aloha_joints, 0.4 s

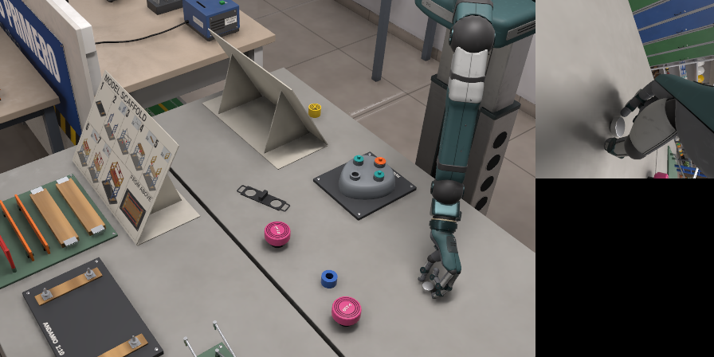R joints -45 97 63 -26 -43, 511 438 17, 48 -10 -87, 21 98 0, 25, tips 15 19 124, 15 75 125, 6 43 75. Torso joints 923. Base. Camera 1430 1074 1269, -43 -62 -66, -82 57 0
[-0.789, 1.695, 1.107, -0.460, -0.746, 0.26, 0.015, 0.019, 0.124, 0.015, 0.075, 0.125, 0.006, 0.043, 0.075, 0.923, 0.000, 0.000, 0.000]

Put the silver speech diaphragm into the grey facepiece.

[-0.789, 1.694, 1.107, -0.460, -0.746, 0.16, 0.015, 0.026, 0.124, 0.015, 0.067, 0.125, 0.006, 0.043, 0.075, 0.923, 0.000, 0.000, 0.001]
